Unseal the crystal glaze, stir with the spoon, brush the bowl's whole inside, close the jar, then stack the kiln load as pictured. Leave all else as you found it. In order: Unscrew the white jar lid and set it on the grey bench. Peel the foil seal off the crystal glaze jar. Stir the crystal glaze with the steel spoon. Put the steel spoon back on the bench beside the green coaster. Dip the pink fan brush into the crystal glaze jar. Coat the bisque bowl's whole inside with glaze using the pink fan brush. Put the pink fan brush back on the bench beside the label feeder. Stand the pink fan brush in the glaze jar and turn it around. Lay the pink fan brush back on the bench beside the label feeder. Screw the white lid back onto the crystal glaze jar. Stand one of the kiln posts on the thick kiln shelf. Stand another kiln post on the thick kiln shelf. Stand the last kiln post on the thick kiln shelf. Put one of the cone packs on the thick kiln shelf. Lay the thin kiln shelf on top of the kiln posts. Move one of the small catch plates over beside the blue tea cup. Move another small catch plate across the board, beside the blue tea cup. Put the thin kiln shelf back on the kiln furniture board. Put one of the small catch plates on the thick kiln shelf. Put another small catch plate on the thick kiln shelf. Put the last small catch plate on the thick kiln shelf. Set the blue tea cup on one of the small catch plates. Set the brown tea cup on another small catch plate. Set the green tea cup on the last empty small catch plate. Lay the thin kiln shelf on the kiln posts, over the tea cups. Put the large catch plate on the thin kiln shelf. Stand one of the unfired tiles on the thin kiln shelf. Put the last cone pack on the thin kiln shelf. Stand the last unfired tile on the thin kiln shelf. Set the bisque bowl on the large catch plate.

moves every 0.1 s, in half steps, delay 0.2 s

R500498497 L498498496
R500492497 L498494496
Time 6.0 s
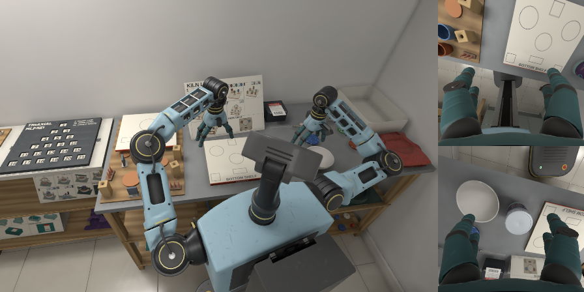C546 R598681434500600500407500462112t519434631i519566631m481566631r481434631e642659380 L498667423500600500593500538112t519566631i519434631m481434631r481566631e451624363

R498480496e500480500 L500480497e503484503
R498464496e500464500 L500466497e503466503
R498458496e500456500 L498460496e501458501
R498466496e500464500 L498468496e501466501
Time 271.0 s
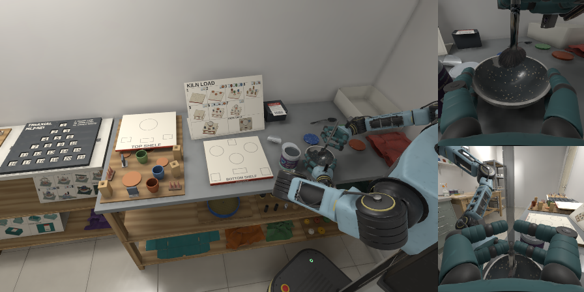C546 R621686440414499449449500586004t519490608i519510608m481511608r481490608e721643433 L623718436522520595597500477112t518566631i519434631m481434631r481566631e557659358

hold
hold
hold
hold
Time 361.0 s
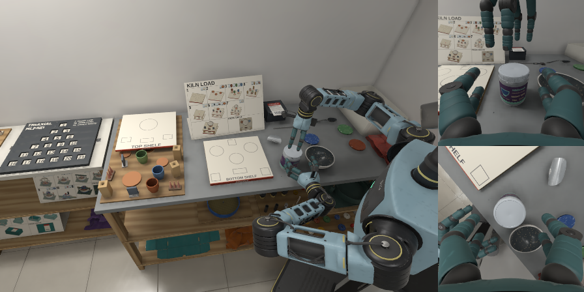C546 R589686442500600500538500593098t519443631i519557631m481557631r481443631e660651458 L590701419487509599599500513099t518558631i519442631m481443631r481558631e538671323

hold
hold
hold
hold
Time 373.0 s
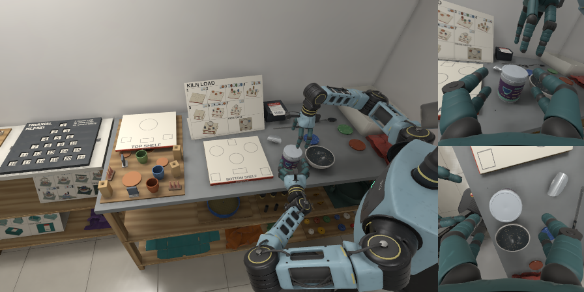C546 R594684444500600500495500600098t519443631i519557631m481557631r481443631e667649459 L578697411522508597594473481062t518538631i519459631m481460631r481541631e530667292

R523492510500448500500 L441488466458526484500i500505500m500504500r500495500
R526492513500438500500 L434482460445524483500t500495499i500505499m500506499r500494499
R531490514500430500500 L432474456435518485500t500499500i500501500m500501500r500499500
R533490514500428500500 L430472456427508488500i500501500r500499500
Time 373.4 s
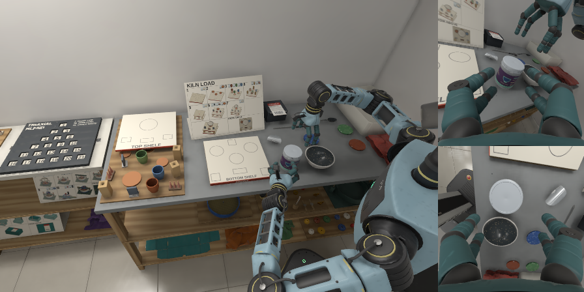C546 R598683446500600500463500593098t519443631i519557631m481557631r481443631e671649459 L568695405542526587585457471048t518532631i519467631m481468631r481533631e532669282

R535490515500426500500 L427472456425494494500m500499500
R535490515501426499500 L428472457425484500500
R535490515500426497500 L430472456427476504500
R533490514499426499500 L431472457430468507500
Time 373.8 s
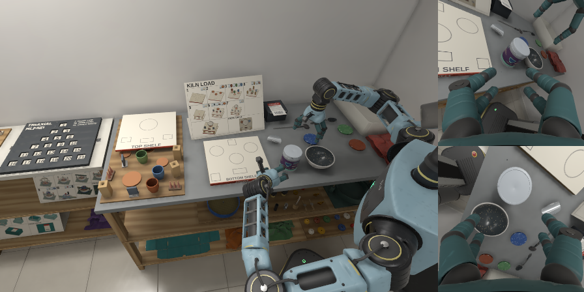C546 R604681450499600500422499562098t519443631i519557631m481557631r481443631e678647458 L553691396546561565581442496046t518531631i519469631m481469631r481531631e528654284

R532490515500426500500 L431474457434462511500
R532490515500426500500 L431476457438456512500
R533488514501426499500 L431476457441452515500
R533488514501426499500 L431476457444448514500
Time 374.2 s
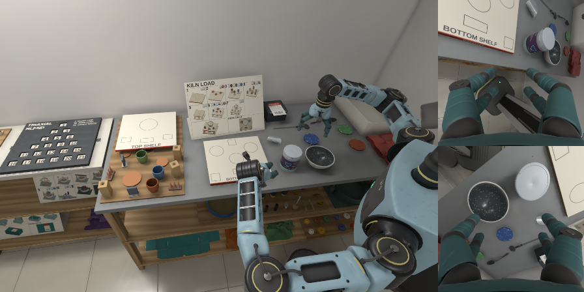C546 R609679452500600500403500525098t519443631i519557631m481557631r481443631e684646457 L542688389534583545580450532046t518531631i519469631m481469631r481531631e526643287

R533490514500426500500 L431476457447444517500
R533490514500426500500 L431476457451442518500
R526492510500444500500 L431476457453440520500
L433478458457440521500e505458537
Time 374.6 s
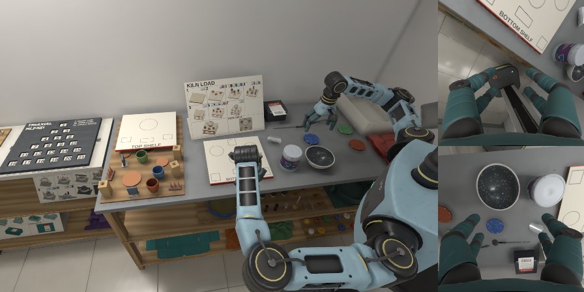C546 R615678455500600500402500479098t519443631i519557631m481557631r481443631e690644455 L528684381515596523566473570046t518531631i519469631m481469631r481531631e526635292

L449484467468454517500e506460529
L472490483e504476520
L493496493493492505500
L500498497
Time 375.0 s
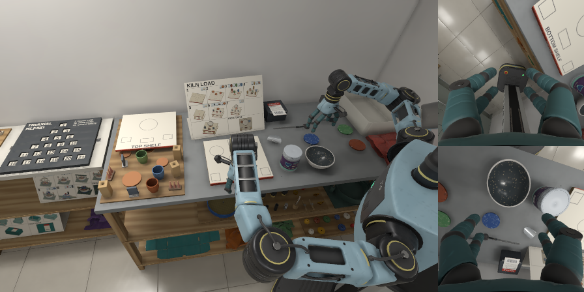C546 R618677456500600500408500461098t519443631i519557631m481557631r481443631e691644454 L517681373501600502540498591046t518531631i519469631m481469631r481531631e527629296

hold
hold
R500492497e496488502 L501494499e500494503
R501480499e496476502 L501480499e500480503
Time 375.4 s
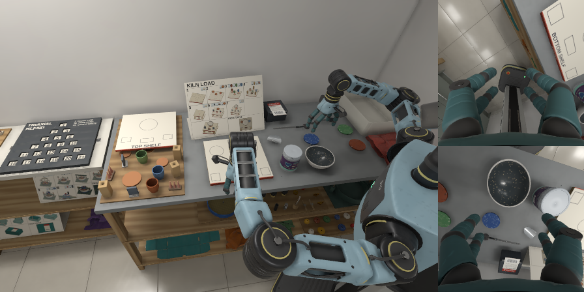C546 R618677456500600500408500461098t519443631i519557631m481557631r481443631e691644454 L517681373499600500539500592046t518531631i519469631m481469631r481531631e527629297

R501462499e496462502 L500464497e500466503
R503454497e496458502 L501454496e500458503
R501458496e496458502 L503458497e499458501
R500474497e496472502 L503472497e499472504
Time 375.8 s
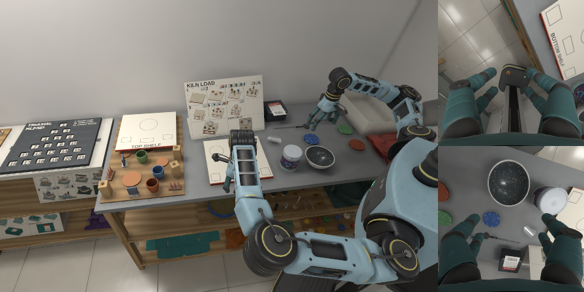C546 R618672456500600500408500461098t519443631i519557631m481557631r481443631e691638454 L516675373499600500539500592046t518531631i519469631m481469631r481531631e527624297

Re496486502
hold
hold
hold
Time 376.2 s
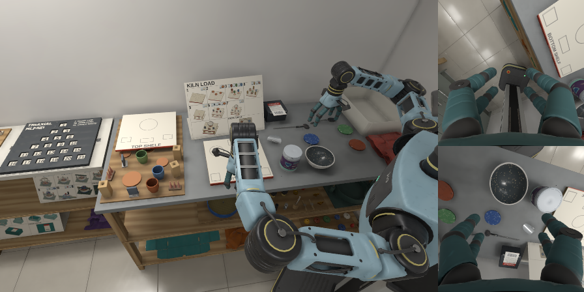C546 R618669456500600500408500461098t519443631i519557631m481557631r481443631e691635454 L517672373499600500539500592046t518531631i519469631m481469631r481531631e527620297

hold
R503498497 B501502497
B502506490
B504512480
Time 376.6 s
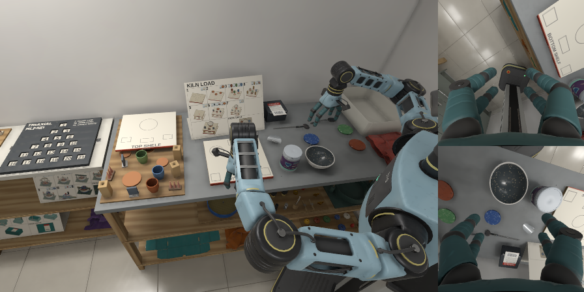C546 R618668456500600500408500461098t519443631i519557631m481557631r481443631e691635454 L517672373499600500539500592046t518531631i519469631m481469631r481531631e526620297

B506517471
B508522463
B510527454
L500500497 B511532446
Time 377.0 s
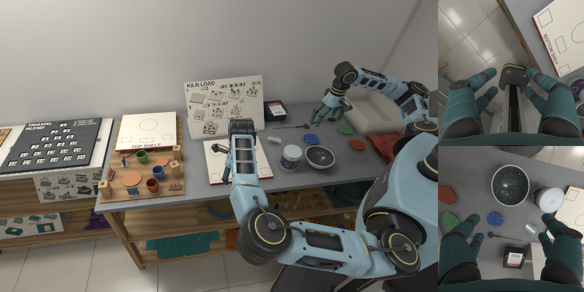C546 R621668455500600500405500468098t519443631i519557631m481557631r481443631e695635446 L515672379499600500545500589046t518531631i519469631m481469631r481531631e517620303

B513535440
B515538434
B516541429
B517544425
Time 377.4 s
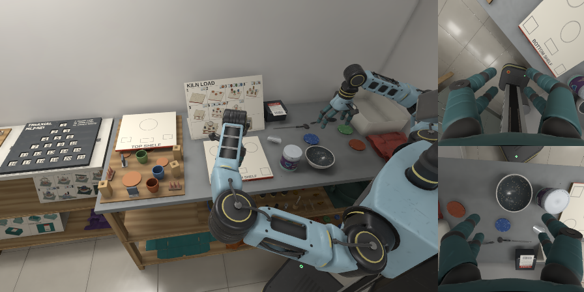C546 R629668449500600500401500484098t519443631i519557631m481557631r481443631e700635426 L511672392499600500560500580046t518531631i519469631m481469631r481531631e500620318

B518546422
B519547420
B519547420
B519546420
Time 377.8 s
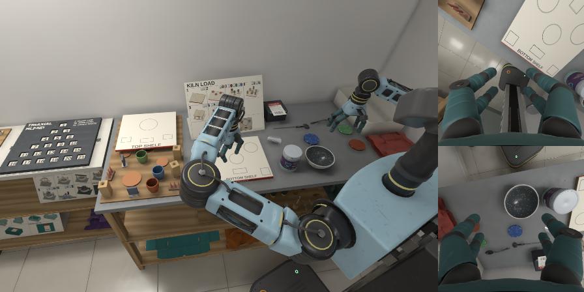C546 R639668438500600500401500510098t519443631i519557631m481557631r481443631e702635400 L510672414500600501579500562046t518531631i519469631m481469631r481531631e482620342

B519545421
B518544424
B516542428
B515539432
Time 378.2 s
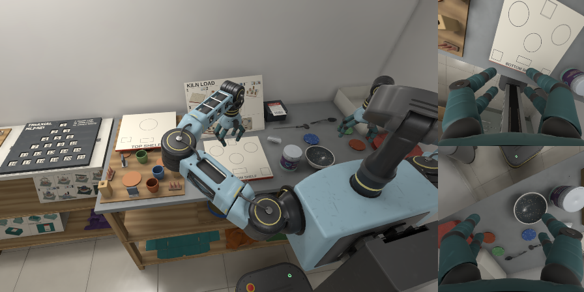C546 R644668427500600500405500531098t519443631i519557631m481557631r481443631e698635374 L513672431500600501590500544046t518531631i519469631m481469631r481531631e470620370

B514536438
B512533444
B510529452
B509524460
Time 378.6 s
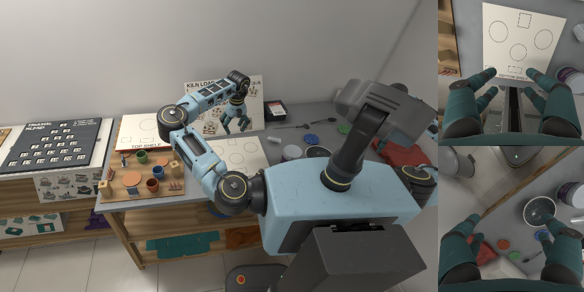C546 R647668415500600500414500551098t519443631i519557631m481557631r481443631e690635355 L521672448500600501597500523046t518531631i519469631m481469631r481531631e465620394

B507518468
B505513477
L503498497 B502508487
hold
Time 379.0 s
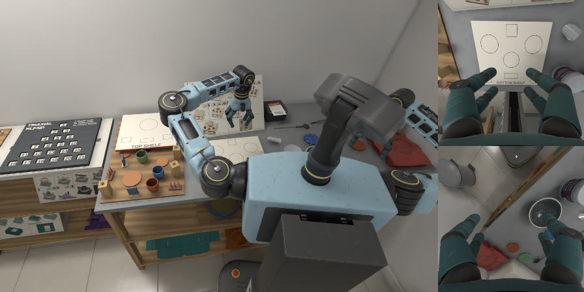C546 R648668410500600500419500559098t519443631i519557631m481557631r481443631e684634345 L525672454500600501599500514046t518531631i519469631m481469631r481531631e465620407

hold
hold
hold
hold
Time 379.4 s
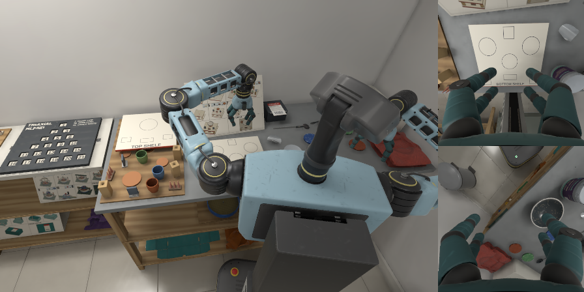C546 R648668409500600500420500560098t519443631i519557631m481557631r481443631e683634344 L526672455500600501599500512046t518531631i519469631m481469631r481531631e465620408

hold
hold
hold
hold
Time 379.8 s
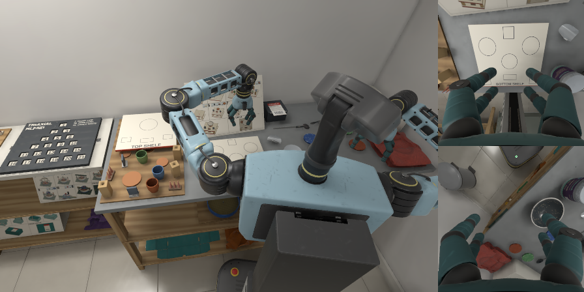C546 R648668409500600500420500560098t519443631i519557631m481557631r481443631e683635344 L526672455500600501599500512046t518531631i519469631m481469631r481531631e465620408

hold
hold
hold
L452516494500488500500
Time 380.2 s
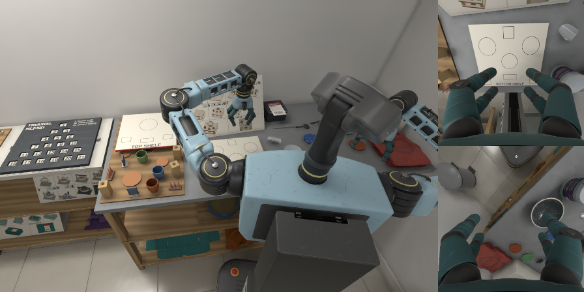C546 R648668409500600500420500560098t519443631i519557631m481557631r481443631e683635344 L526672455500600501599500512046t518531631i519469631m481469631r481531631e465620408

L405532490500474500500
L369544487500466500500
L362544486500464500500
L363546488500464500500
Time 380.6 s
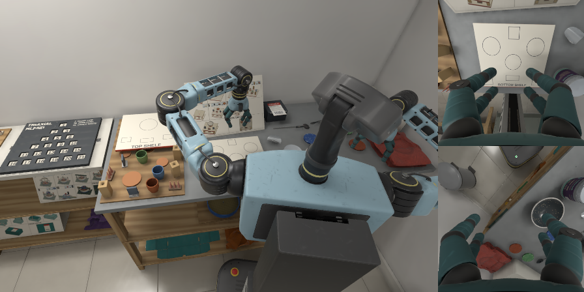C546 R649669409500600500420500560098t519443631i519557631m481557631r481443631e683635344 L516676454500600501598500522046t518531631i519469631m481469631r481531631e455623402

L366546488499464501500
L368544489499466501500
L366544488499466501500
L366544488500464500500
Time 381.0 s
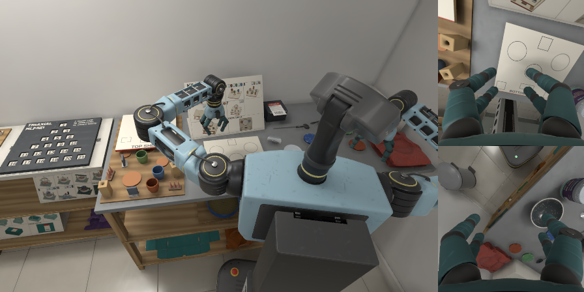C546 R648668409500600500420500560098t519443631i519557631m481557631r481443631e683635344 L491684452500600501590499543046t518531631i519469631m481469631r481531631e443628390

L365546486500464500500
L366546488500464500500
L375542487499466501500
L414528491500478503500
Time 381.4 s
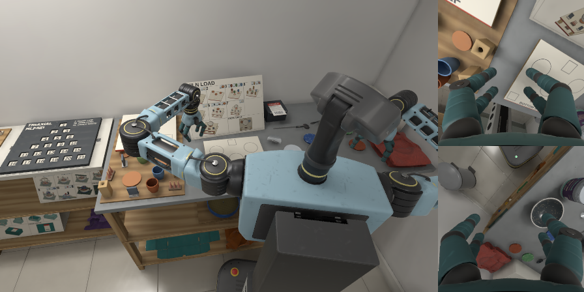C546 R648668409500600500420500560098t519443631i519557631m481557631r481443631e683635344 L467693451501600500578499562046t518531631i519469631m481469631r481531631e436632379

L460512494500490503500
L491502498
hold
hold
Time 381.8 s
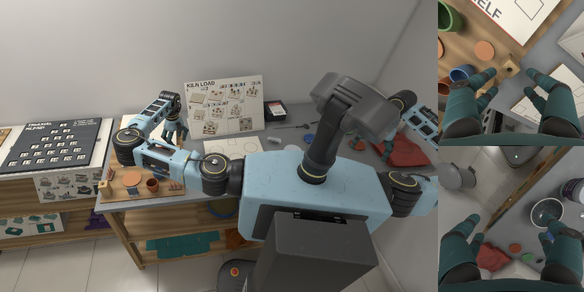C546 R648668409500600500420500560098t519443631i519557631m481557631r481443631e683635344 L452697449501600500570500572046t518531631i519469631m481469631r481531631e434633375

hold
hold
L501498499
hold
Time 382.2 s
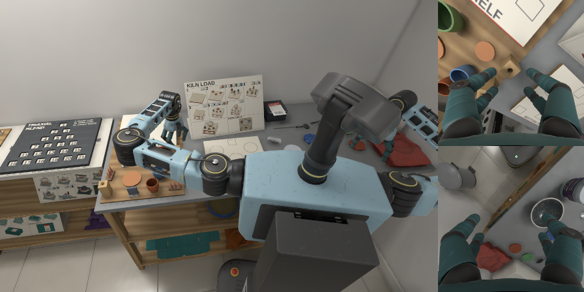C546 R648668409500600500420500560098t519443631i519557631m481557631r481443631e683635344 L452697449500600500570500572046t518531631i519469631m481469631r481531631e434633375

L503498497
hold
hold
hold
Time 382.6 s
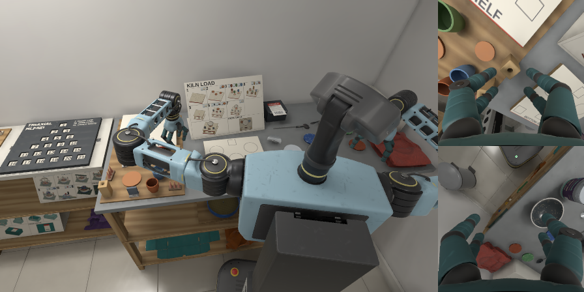C546 R648668409500600500420500560098t519443631i519557631m481557631r481443631e683635344 L453697449500600500570500572046t518531631i519469631m481469631r481531631e434633375

hold
hold
hold
hold
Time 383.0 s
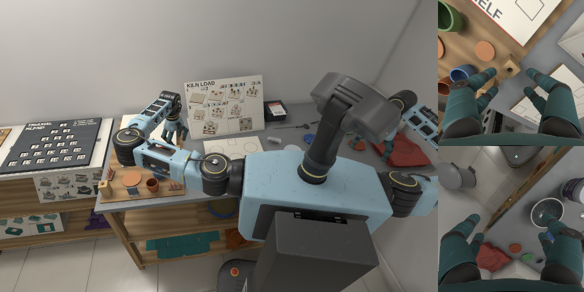C546 R648668409500600500420500560098t519443631i519557631m481557631r481443631e683635344 L453697449500600500570500572046t518531631i519469631m481469631r481531631e434633375

hold
L499522499
L496546499
L494564497
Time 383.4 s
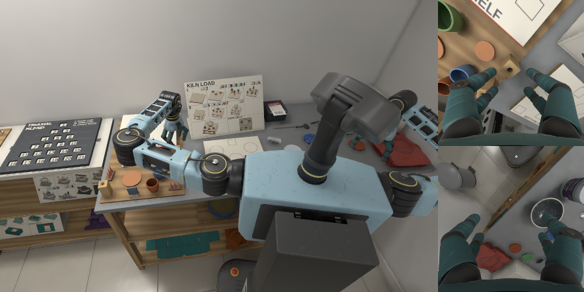C546 R648668409500600500420500560098t519443631i519557631m481557631r481443631e683635344 L453697449500600500570500572046t518531631i519469631m481469631r481531631e434633375

L496564499e503504511
L497554497e503504508
L500540497e503502508
L501522496e502502504
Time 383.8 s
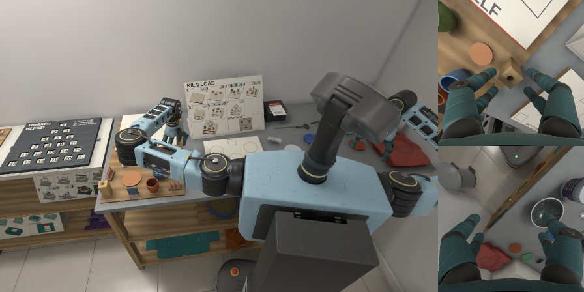C546 R648668409500600500420500560098t519443631i519557631m481557631r481443631e683634344 L452709449500600499570500572046t518531631i519469631m481469631r481531631e435635377

L501508499
hold
hold
hold
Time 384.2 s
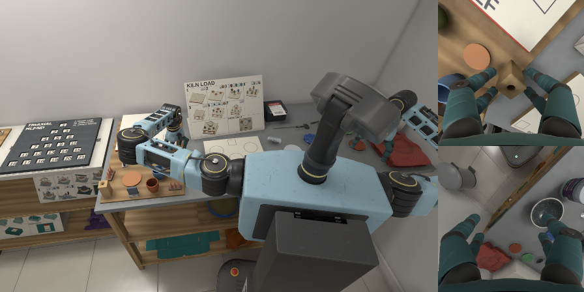C546 R648668409500600500420500560098t519443631i519557631m481557631r481443631e683635344 L452713449500600500570500572046t518531631i519469631m481469631r481531631e435635378

Lt500495500i500505500m500505500r500495500
hold
Lt500495500i500505500r500495500
Lt500495500i500505500m500505500r500495500
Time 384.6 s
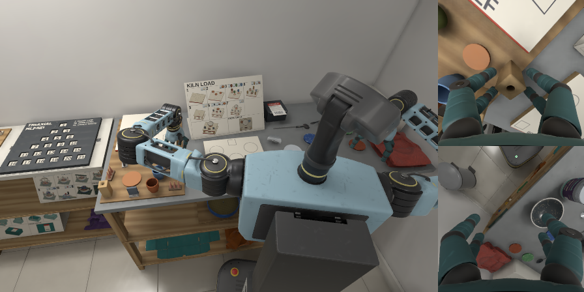C546 R648668409500600500420500560098t519443631i519557631m481557631r481443631e683635344 L452713449500600500570500572040t518528631i519472631m481472631r481528631e435635378

Lt500495500i500505500m500505500r500495500
Lt500495500i500505500m500505500r500495500
Lt500495500i500505500m500505500r500495500
Lt500495500i500505500m500505500r500495500
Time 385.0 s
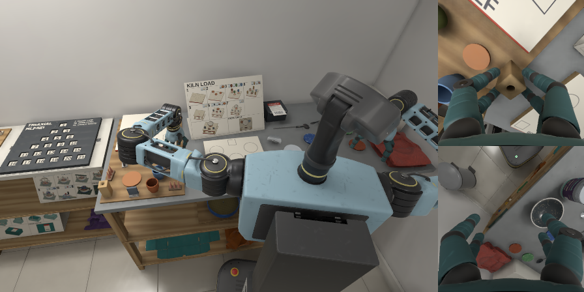C546 R648668409500600500420500560098t519443631i519557631m481557631r481443631e683635344 L452713449500600500570500572029t518522631i519477631m481477631r481523631e435635378

Lt500495500i500505500m500505500r500495500
Lt500495500i500505500m500505500r500495500
Lt500495500i500505500m500505500r500495500
Lt500495500i500505500m500499500r500499500
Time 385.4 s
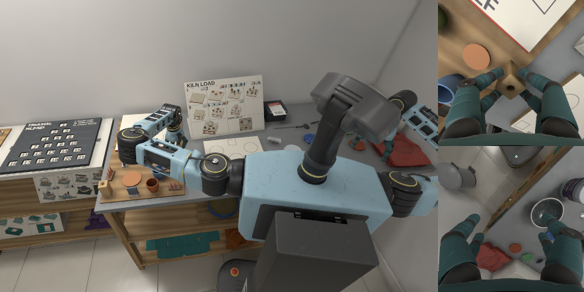C546 R648668409500600500420500560098t519443631i519557631m481557631r481443631e683635344 L452713449500600500570500572019t518517631i519482631m481481631r481518631e435635378

Lt500497499i500504499m500505499r500495499
Lt500492497i500512495m500514495r500487495
Lt500490495i500516492m500519492r500483492
Li500516493m500517493r500484493
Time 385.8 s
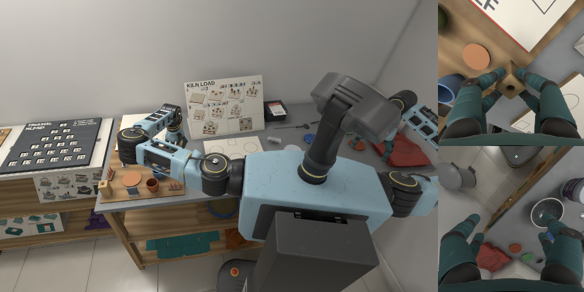C546 R648668409500600500420500560098t519443631i519557631m481557631r481443631e683635344 L452713449500600500570500572014t518515631i519484632m481482631r481517631e435635378

L500492497i500514494
L500484497
L501468499t500492497
L501450499
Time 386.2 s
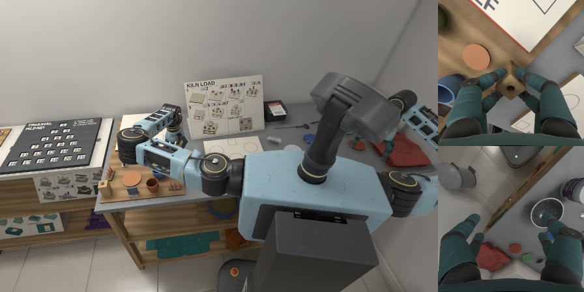C546 R648668409500600500420500560098t519443631i519557631m481557631r481443631e683635344 L452712449500600500570500572011t519513630i519486630m481484631r481515631e435635377

L501446499
L500464497t499491496i500516493m500518492r500483492
Lt499489495i500518491m500520491r500481491
Lt499488495i500520490m500522490r500478490
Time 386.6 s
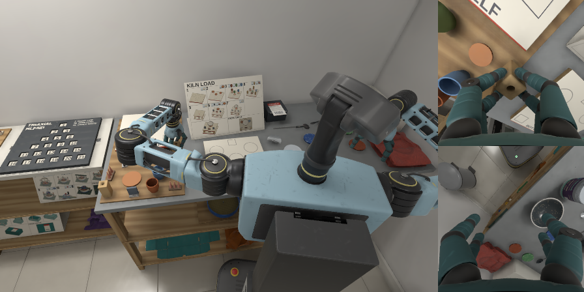C546 R648668409500600500420500560098t519443631i519557631m481557631r481443631e683635344 L452705449500600500570500572011t519513630i519486630m481484631r481515631e435634376

Lr500479490
hold
hold
hold
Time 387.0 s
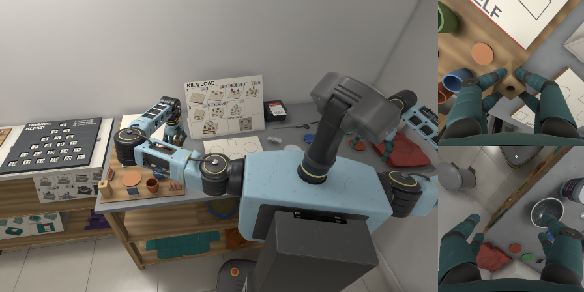C546 R648668409500600500420500560098t519443631i519557631m481557631r481443631e683635344 L452704449500600500570500572010t519513630i519486630m481485631r481515630e435634376

hold
L542490513
L581482530500496500500
L611482541500494500500
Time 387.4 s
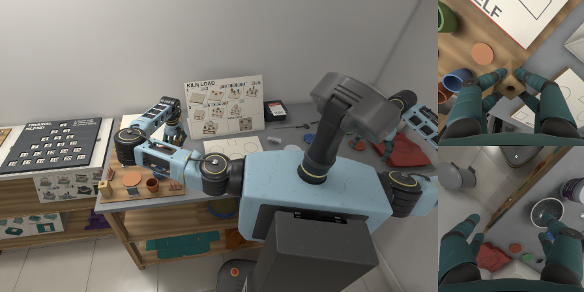C546 R648668409500600500420500560098t519443631i519557631m481557631r481443631e683635344 L452704449500600500570500572010t519513630i519486630m481485631r481515630e435634377

L617486543500494500500
L618492542501494499500e551492575
L616494542501492499500e557490575
L616496542503492500500e562492572
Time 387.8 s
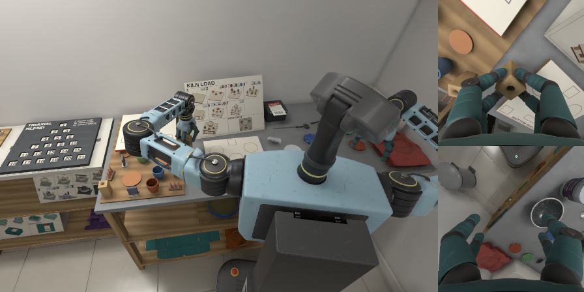C546 R648668410500600500420500560098t519443631i519557631m481557631r481443631e683635344 L471702457500600499567501574010t519513630i519486630m481485631r481515630e442633389

L616498542503492500500e572496575
L616500542500492500500
L616502542501492499500
L616508542501494499500
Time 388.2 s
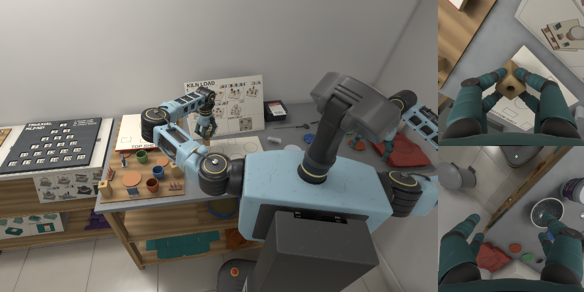C546 R648668409500600500420500560098t519443631i519557631m481557631r481443631e683634344 L495701466500600500563500578010t519513630i519486630m481485631r481515630e455631403

L613512539501494499500
L597526533501494499500
L575536527
L543540515503498500500
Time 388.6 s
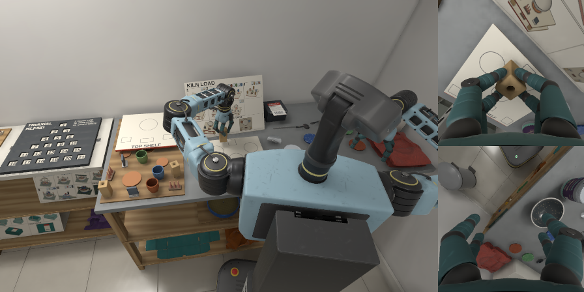C546 R648668409500600500420500560098t519443631i519557631m481557631r481443631e683634344 L515704474500600499560501580010t519513630i519486630m481485631r481515630e471634413

L516534506
L499522499
hold
hold
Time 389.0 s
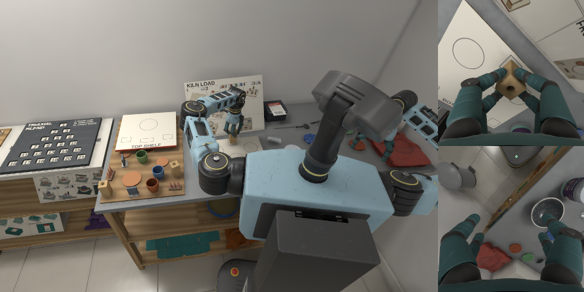C546 R649668409500600500420500560098t519443631i519557631m481557631r481443631e683634344 L521710476500600500559500581010t519513630i519486630m481485631r481515630e478637415

hold
hold
hold
Li501520491m501522489r501479490
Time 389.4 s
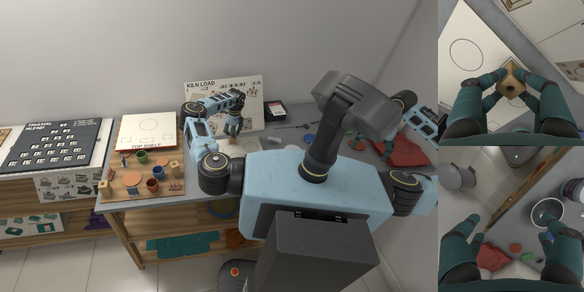C546 R648668409500600500420500560098t519443631i519557631m481557631r481443631e683634344 L521711476500600500559500581010t519513630i519486630m481485631r481515630e477637415

L497498497
hold
hold
hold
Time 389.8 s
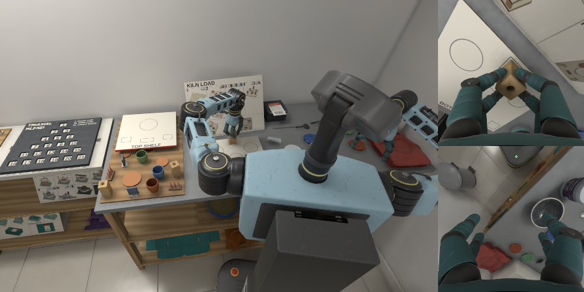C546 R648668409500600500420500560098t519443631i519557631m481557631r481443631e683634344 L521711476500600500559500581010t519513630i519486630m481485631r481515630e477637415

Lt500494498i501510496m501512496r501489496
Lt500499500i500500499m500499500r500499500
Lt500502500i500498500m500498500r500502500
Lt500504500i500496500m500496500r500504500
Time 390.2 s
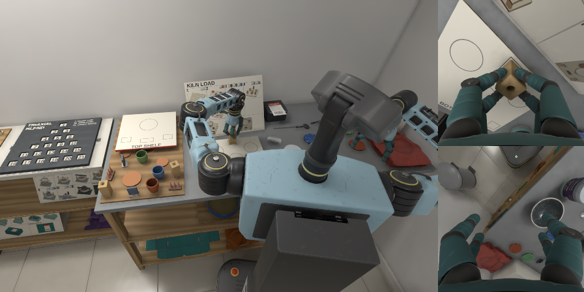C546 R648668409500600500420500560098t519443631i519557631m481557631r481443631e683634344 L521711476500600500559500581012t519513630i519485630m481484631r481516631e477637415

Lt500512500i500490500m500490500r500511500
Lt499517500i500484500m500485500r500516500
Lt499513500i500487500m500489500r500512500
Li500493501m500494500r500506500
